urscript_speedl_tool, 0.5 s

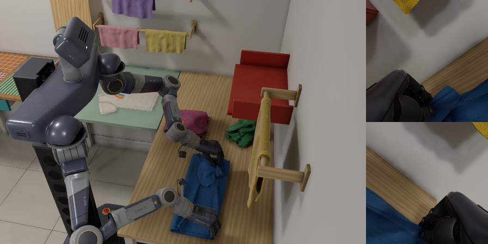R 113 1136 730, 33 94 -7, 92 -34 -19, 0, tips 14 38 125, 22 50 126, 4 49 126, -13 47 122, -28 49 109. L 149 1098 1021, 38 93 -5, -92 38 14, 0, tips 15 -40 124, 22 -54 127, 2 -47 126, -13 -47 122, -27 -49 109. Base. Camera 1982, 0 64 77, 100 0 0

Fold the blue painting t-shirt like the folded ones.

speedl(in_tool([0.001, -0.022, 0.008, -0.17, 0.00, 0.00]), a=5) # right
rq_move(255) # right
set_thumb([0.000, 0.000, 0.000]) # right
set_index([0.000, 0.000, 0.000]) # right
set_middle([0.000, 0.000, 0.000]) # right
set_ring([0.000, 0.000, 0.000]) # right
set_little([0.000, 0.000, 0.000]) # right
speedl(in_tool([-0.003, 0.076, 0.029, 0.07, -0.06, -0.14]), a=5) # left
rq_move(255) # left
set_thumb([0.000, 0.000, 0.000]) # left
set_index([0.000, 0.000, 0.000]) # left
set_middle([0.000, 0.000, 0.000]) # left
set_ring([0.000, 0.000, 0.000]) # left
set_little([0.000, 0.000, 0.000]) # left
set_base([0.000, 0.000, 0.000])
